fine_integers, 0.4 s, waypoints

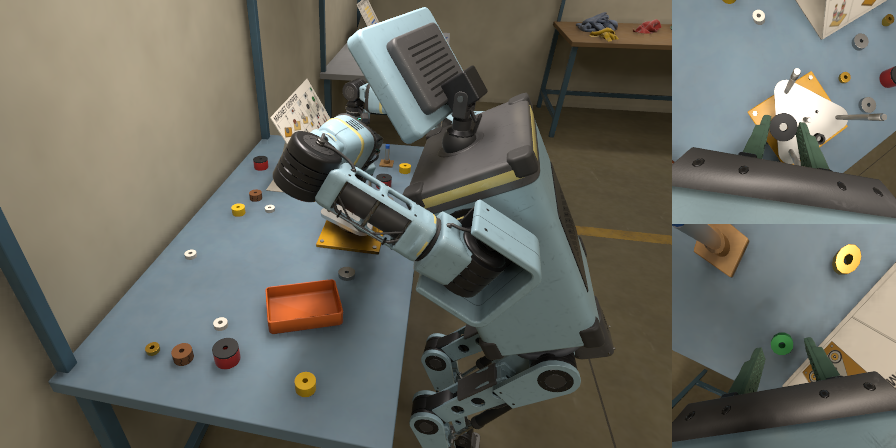R 539 -648 49, -1 0 -100, 59 81 0, 56. L 414 -88 154, 34 -28 -90, -65 -76 0, 36. Base. Camera 94 932 774, 26 -79 -56, -95 -31 -1
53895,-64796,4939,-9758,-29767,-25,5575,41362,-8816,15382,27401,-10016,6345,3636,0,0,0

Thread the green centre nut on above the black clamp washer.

54271,-65305,4539,-9898,-29780,78,5575,39234,-13922,11982,27359,-10022,6373,2594,34,-30,0
